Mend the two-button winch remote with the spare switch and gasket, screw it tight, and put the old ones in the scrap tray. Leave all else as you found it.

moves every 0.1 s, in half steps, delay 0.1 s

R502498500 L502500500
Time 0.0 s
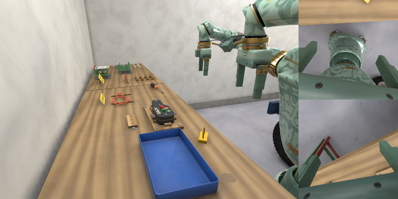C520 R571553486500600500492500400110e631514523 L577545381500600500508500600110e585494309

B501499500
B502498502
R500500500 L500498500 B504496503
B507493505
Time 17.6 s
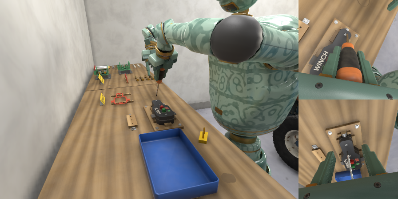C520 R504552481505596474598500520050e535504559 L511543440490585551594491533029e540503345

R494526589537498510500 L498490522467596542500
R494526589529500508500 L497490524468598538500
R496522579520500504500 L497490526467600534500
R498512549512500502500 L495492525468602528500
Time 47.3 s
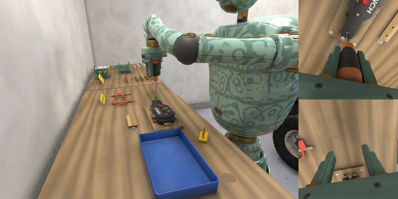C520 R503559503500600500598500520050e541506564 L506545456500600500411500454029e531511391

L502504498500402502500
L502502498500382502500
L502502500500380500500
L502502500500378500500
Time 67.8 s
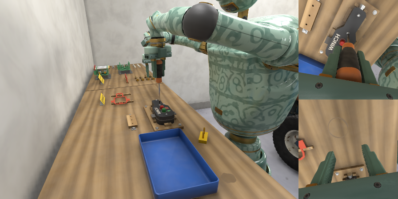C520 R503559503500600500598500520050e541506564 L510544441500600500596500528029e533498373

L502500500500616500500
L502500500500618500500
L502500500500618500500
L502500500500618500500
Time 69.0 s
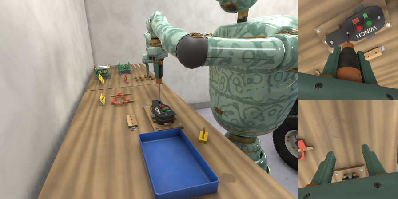C520 R503559503500600500598500520050e541506564 L510544441500600500434500425029e531511375

L502500500500570500500
L502502500
L502508500500504500500
L502510498
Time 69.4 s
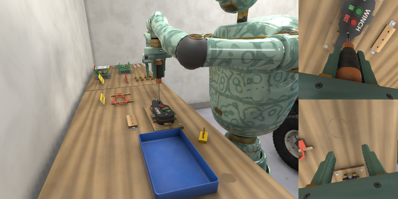C520 R503559503500600500598500520050e541506564 L510545441499600500409499459029e530513375

L500506498500500500500
hold
L500504500
hold
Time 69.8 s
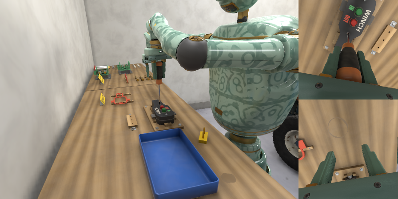C520 R503559503500600500598500520050e541506564 L510545441500600500409500459029e530513375

L500504500500492500500
L500502500500452500500
L502502500500406500500
L502502500500384502500
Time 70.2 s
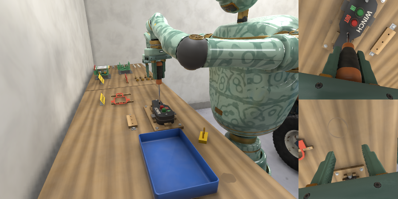C520 R503559503500600500598500520050e541506564 L510545441500600500421500439029e531509374

L502502500500380502500
L502502500500380500500
L500502500500380500500
L500500500500380500500
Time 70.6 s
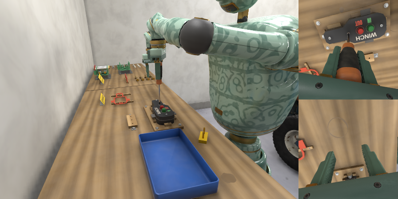C520 R503559503500600500598500520050e541506564 L510545441499600500495500400029e533498372

L500500500500380500500
L502500502500380500500
L502500502500380500500
L500500502500380500500
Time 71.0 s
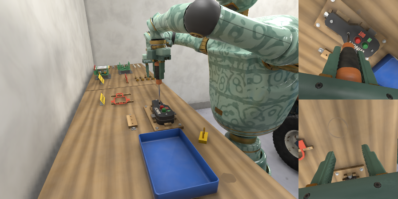C520 R503559503500600500598500520050e541506564 L510546441499600500574500433029e536487374

L500498502500380500500
L500498500500382500500
L502498500500382500500
L502498500500382502500e517468516
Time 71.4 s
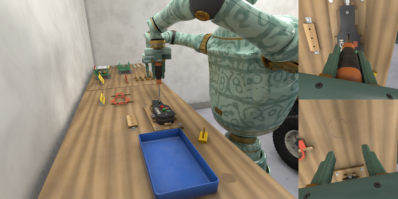C520 R503559503500600500598500520050e541506564 L510546441500600500599500514029e541477377

L500498500500382502500e510482510
L500498500500382500500e504494503
L500498500502380500500e498502498
L500498500502382500500e499502496
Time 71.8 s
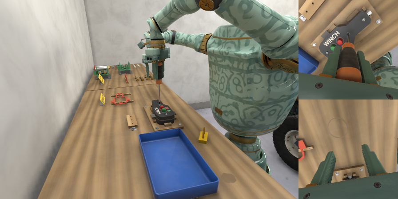C520 R503559503500600500598500520050e541506564 L510546441500600499553501585029e542475379

L500498500502382500500e499502496
L502498500502380500500e502496498
L502496500502390502500e502496498
L502490500502438500500
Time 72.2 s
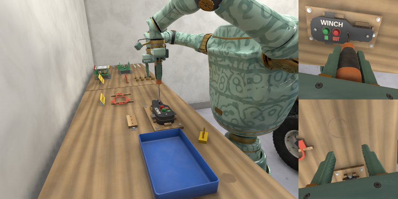C520 R503559503500600500598500520050e541506564 L510546441500600499469501595029e543474379

L500484500502494500500
L500490500502554500500
L502498500500596500500
L502500500498614500500
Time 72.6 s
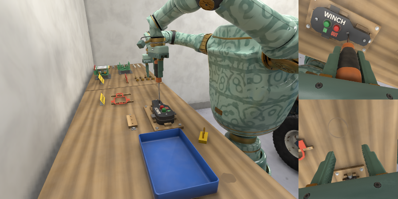C520 R503559503500600500598500520050e541506564 L510544441500600501478499598029e540478376

L500500500498616500500
L500500500500616500500
L502500500500616500500
L502500498500616500500
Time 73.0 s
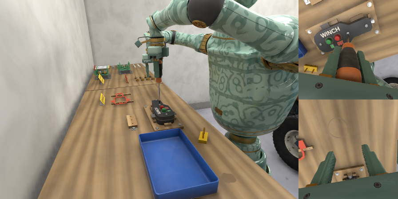C520 R503559503500600500598500520050e541506564 L509544441500600500560500580029e536489373

L502500500500618500500
L502500500500618500500
L502500500498616500500
L502500500498616500500
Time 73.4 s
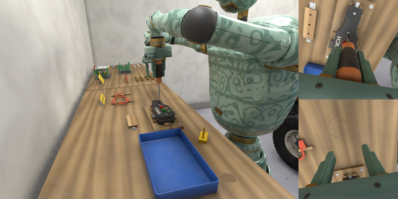C520 R503559503500600500598500520050e541506564 L510544441500600501600500507029e533499373

L502500500500618500500
L502500500500618498500
L502500498500616500500
L502500500500616500500
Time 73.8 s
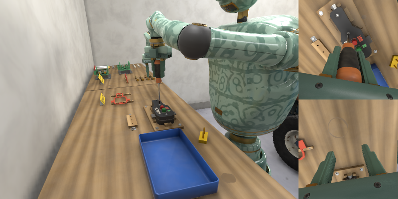C520 R503559503500600500598500520050e541506564 L510544441500600500570500429029e531508374

L502500500500618500500e496520507
L502500500500618500500e500502500
L502500498500616500500e500498498
L502498498500616498500e500500500
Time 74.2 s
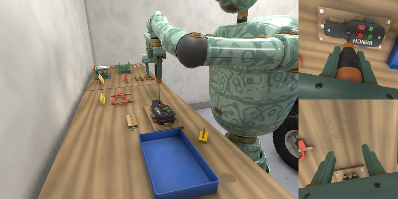C520 R503559503500600500598500520050e541506564 L510544441500600500491500400029e531511375

L502498498500616498500e500500500
L500498500500616500500e500500500
L500498500500610500500e500498498
L502502500500570500500
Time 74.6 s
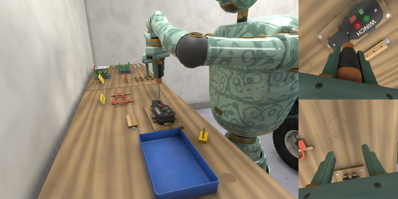C520 R503559503500600500598500520050e541506564 L510544441500600500420500441029e530511375

L500502498500526500500
L502506498
L502508500
L502506500500500500500
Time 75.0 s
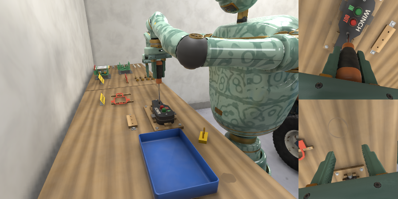C520 R503559503500600500598500520050e541506564 L510545441500600500409500459029e530512375

hold
hold
L500502500500452500500
L500502500500402500500
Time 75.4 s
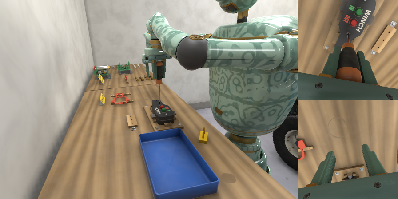C520 R503559503500600500598500520050e541506564 L510545441500600500415500448029e531511374

L500502498500380500500
L502502498500380500500
L502502500498380500500
L502502500498382500500
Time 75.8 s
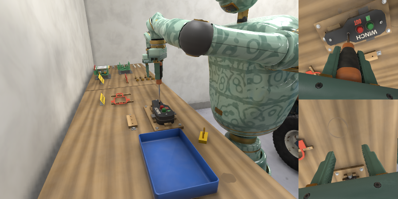C520 R503559503500600500598500520050e541506564 L510545441500600501485501401029e532500372

L502500500498382500500
L502500500498380500500
L502500502500380500500
L502500502500380500500
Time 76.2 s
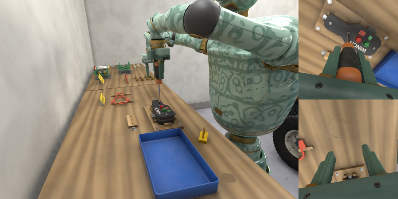C520 R503559503500600500598500520050e541506564 L510546441500600500567500425029e536489373

L502500502500382500500
L500498502500382500500
L500498502500382500500e524450521
L500498500500382500500
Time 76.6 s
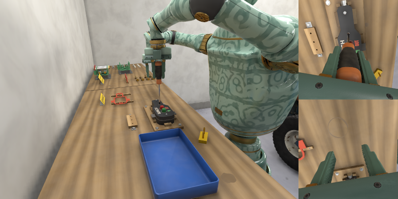C520 R503559503500600500598500520050e541506564 L510546441500600500600500503029e540478377

L500498500500382500500e514476511
L502498500500382502500e504494503
L500498500500380500500e500500498
L500498498502380500500e496504497
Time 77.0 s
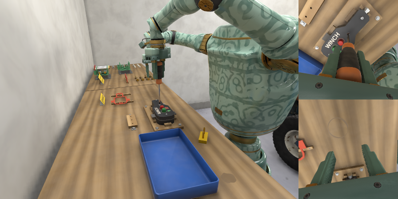C520 R503559503500600500598500520050e541506564 L510546441500600499562501579029e542475379

L500498498502382500500e499502494
L502498500502382500500e502496498
L502498500502380500500e498502500
L502496500502390500500e500498502
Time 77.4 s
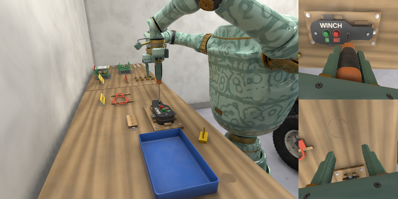C520 R503559503500600500598500520050e541506564 L510546441500600499479501598029e542475378

L502490500502438500500e499502496
L502486500502494500500e494510491
L500490500500554500500e485528485
L500496500500596500500
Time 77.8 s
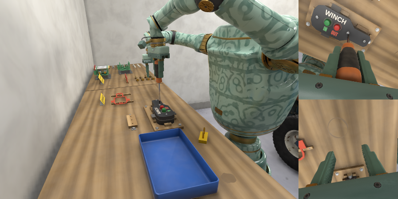C520 R503559503500600500598500520050e541506564 L510544441500600500469500595029e541477376

L500500500500614500500
L502500500500616500500
L502500500498616500500
L502500500498616500500
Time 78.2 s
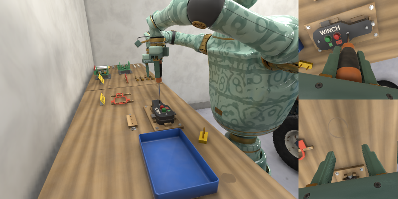C520 R503559503500600500598500520050e541506564 L510544441500600500551500586029e536488373

L502502500500618498500
L502502500500618498500
L502500500500616500500
L502498500500616500500
